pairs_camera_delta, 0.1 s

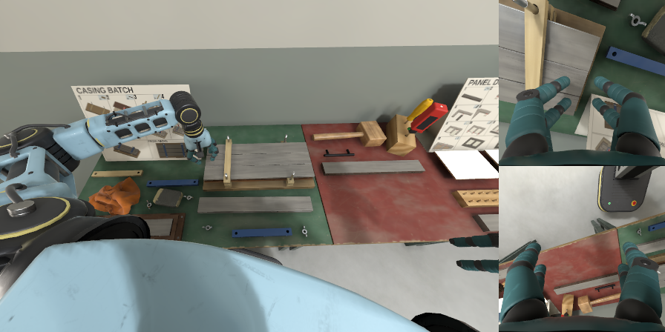R 439 168 281, 0 53 85, -96 -24 14, 112, tips 19 -66 131, 19 66 131, -19 66 131, -19 -66 131. L -169 -38 630, 1 53 85, -95 26 -15, 33, tips 19 25 131, 19 -24 131, -19 -24 131, -19 24 131. Base. Head 16 58. Camera 618, 0 -53 -85

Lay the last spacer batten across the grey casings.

R: rotation rx=-0.1 ry=+0.1 rz=+0.0 index index_x=+0 index_y=+0 index_z=+0 ring ring_x=+0 ring_y=+0 ring_z=+0 | L: position x=-61 y=+5 z=+1 rotation rx=-0.1 ry=-6.4 rz=-10.2 grip=+1 index index_x=+0 index_y=+0 index_z=+0 middle middle_x=+0 middle_y=+0 middle_z=+0 ring ring_x=+0 ring_y=+0 ring_z=+0 | base forward=+0 left=+0 turn_left=+0.0
